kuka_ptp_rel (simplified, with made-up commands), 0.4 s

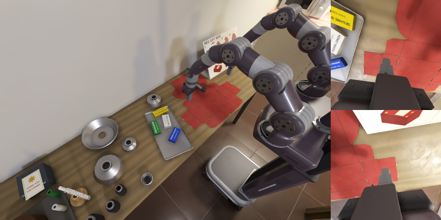R joints 6 49 11 89 0 31 -5, 502 -234 111, -1 0 -100, -1 -100 0, 0. L joints -2 52 15 76 1 37 1, 532 173 103, -2 -1 -100, -1 -100 1, 0. Torso joints 776. Base. Camera 128 723 844, 46 -40 -79, -66 -75 -1

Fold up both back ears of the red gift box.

R: PTP_REL {A1 -3.08, A2 15.74, A3 -1.69, A4 -15.31, A5 -0.04, A6 1.20, A7 3.12}
L: PTP_REL {A1 2.27, A2 12.43, A3 -0.74, A4 -10.14, A5 -0.02, A6 -1.62, A7 -2.26}
L: GRIP(0.5)
